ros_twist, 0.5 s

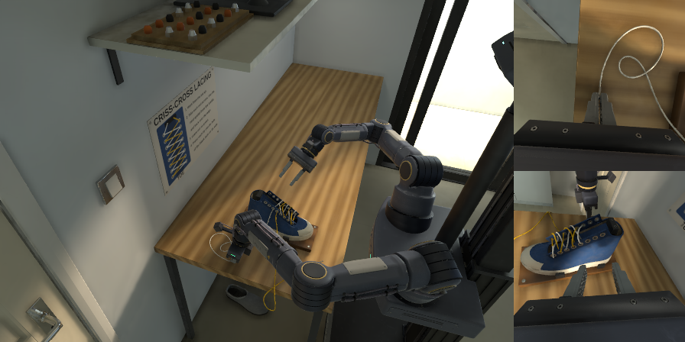R 522 -150 174, 45 67 -58, 89 -29 36, 42. L 634 159 30, 24 -2 -97, -8 -100 0, 2. Base. Camera 363 818 1047, 21 -73 -65, -96 -28 0

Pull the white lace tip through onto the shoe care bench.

right_twist: {linear: {x: 0.012, y: 0.020, z: -0.029}, angular: {x: 0.14, y: -0.40, z: 0.48}}
right_gripper: {position: 0.042}
left_twist: {linear: {x: 0.000, y: 0.000, z: 0.000}, angular: {x: 0.00, y: 0.00, z: 0.00}}
left_gripper: {position: 0.003}
cmd_vel: {linear: {x: 0.000, y: 0.000}, angular: {z: 0.000}}
